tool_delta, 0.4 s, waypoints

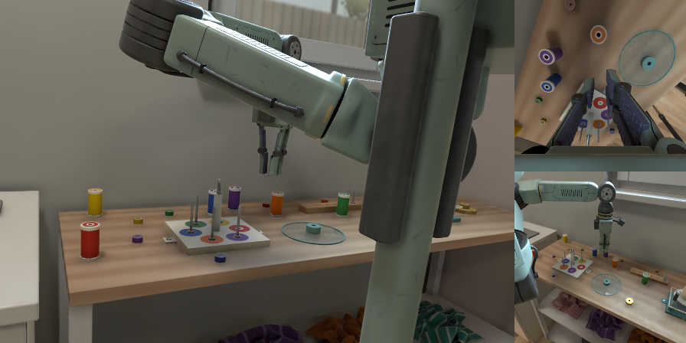R 40 152 885, 0 100 0, 88 0 -48, 17. Base. Camera 280, 2 18 98, 100 -9 0

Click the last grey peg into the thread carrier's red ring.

R635560506499500504500 B500500500
